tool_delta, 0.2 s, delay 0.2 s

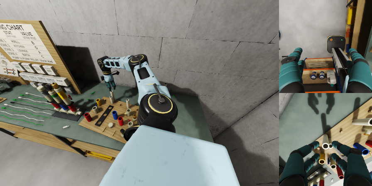R -236 495 602, 0 100 0, 55 0 -84, 30, tips 19 -23 131, 19 24 131, -19 23 131, -19 -24 131. L -299 267 -270, 0 100 0, 27 0 96, 112, tips 19 66 131, 19 -66 131, -19 -66 131, -19 66 131. Base. Head -74 43. Camera 662, 0 68 73, 100 0 0

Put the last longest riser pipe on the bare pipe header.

R493497509500500500499t500500500i500501500m500500500r500500500 L499500500500500500500 B500500500 E501500
